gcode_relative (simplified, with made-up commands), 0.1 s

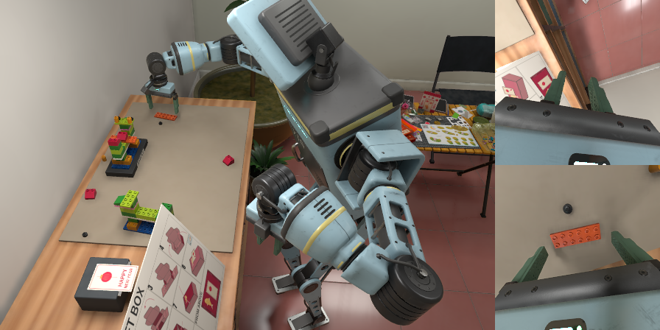R 484 -585 54, 0 -1 -100, 82 -57 0, 110. L 340 301 203, 0 0 -100, -56 83 0, 40. Base. Camera 564 789 963, -23 -69 -68, -95 31 1

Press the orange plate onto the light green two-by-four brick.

T1 G91 G1 X-0.9 Y1.1 Z-5.1 A0.0 B0.0 C0.0 S109.2
T2 G91 G1 X0.0 Y0.0 Z0.0 A0.0 B0.0 C0.0 S39.1
